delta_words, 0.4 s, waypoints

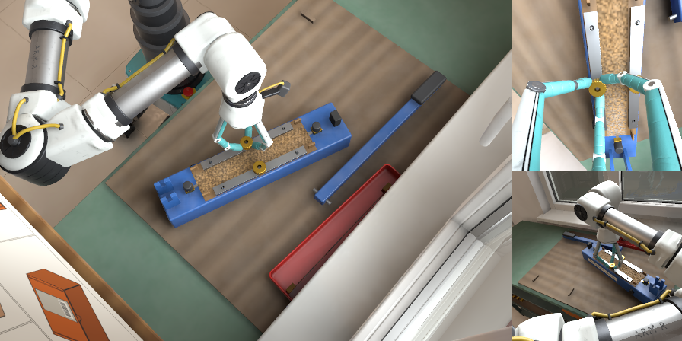R -67 1043 466, 0 100 0, -17 0 -98, 19, tips 0 -14 199, 16 3 198, -12 13 198. Base. Camera 1136, -4 93 36, 100 5 0

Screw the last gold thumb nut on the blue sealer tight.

R up 1 near 2 cw 16 open 14t501529488i457494481m527465481 B500501500
